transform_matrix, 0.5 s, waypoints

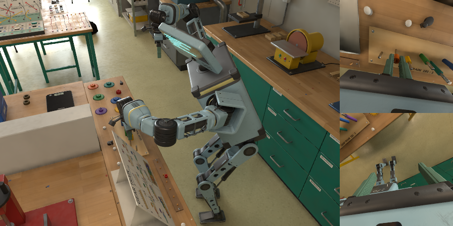R 355 -246 362, 0 0 -100, 0 -100 0, 110. L 530 189 85, 1 0 -100, 31 -95 0, 15. Base. Camera 357 1337 1131, -3 -79 -62, -100 5 -1
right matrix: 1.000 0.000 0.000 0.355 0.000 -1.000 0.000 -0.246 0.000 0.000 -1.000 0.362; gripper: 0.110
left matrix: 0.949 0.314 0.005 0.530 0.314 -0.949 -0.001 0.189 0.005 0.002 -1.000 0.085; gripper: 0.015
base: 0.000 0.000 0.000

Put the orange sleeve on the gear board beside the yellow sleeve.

left matrix: 0.949 0.314 0.005 0.530 0.314 -0.949 -0.001 0.189 0.005 0.003 -1.000 0.061; gripper: 0.007
